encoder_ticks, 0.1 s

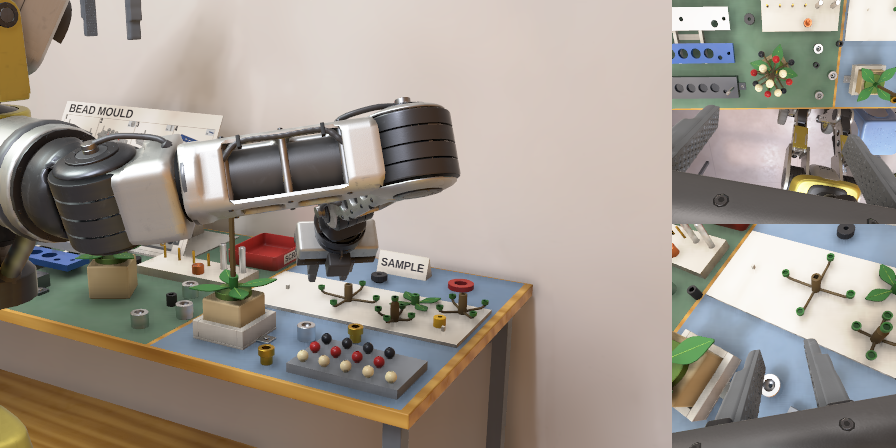R joints 105 48 -124 111 -102 21 19, 498 -100 99, 44 56 -71, 79 -62 -1, 36. L joints 153 40 -124 76 132 -112 31, 400 280 442, 0 0 -100, 0 -100 0, 110. Torso joints 352. Base. Camera -400 -930 527, 71 65 -28, 67 -74 0
3246,2595,639,3311,883,2291,2266,36,3793,2500,640,2917,3546,769,2396,110,352,0,0,2048

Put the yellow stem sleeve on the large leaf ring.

3210,2597,656,3193,1070,2283,2048,36,3793,2500,640,2917,3546,769,2396,110,352,0,0,2048
